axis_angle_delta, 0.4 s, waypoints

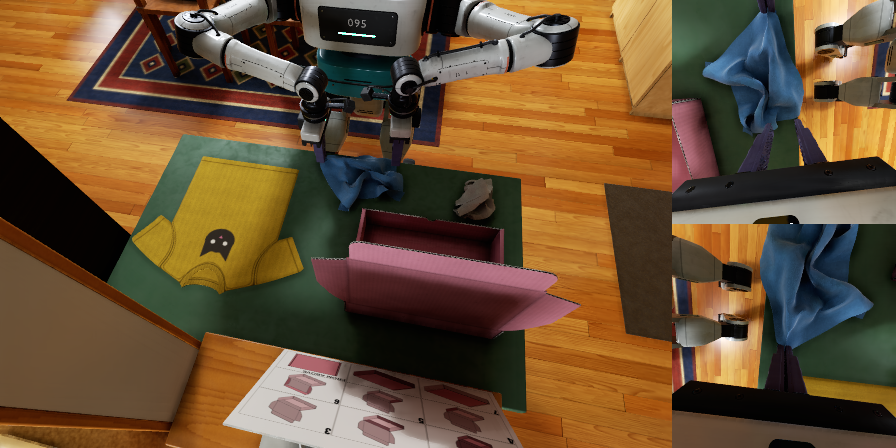R 392 -56 37, 0 0 -100, 100 0 0, 2. L 375 153 73, -1 0 -100, -100 -10 1, 40. Base. Camera 1058 180 903, -46 -15 -87, -22 97 -5

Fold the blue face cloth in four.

right position: 0.0 0.0 0.0; rotation: 0.90 -0.44 0.00 0.5; gripper: 0.0
left position: -1.1 -1.2 -3.9; rotation: -0.12 -0.05 0.99 4.6; gripper: 3.0
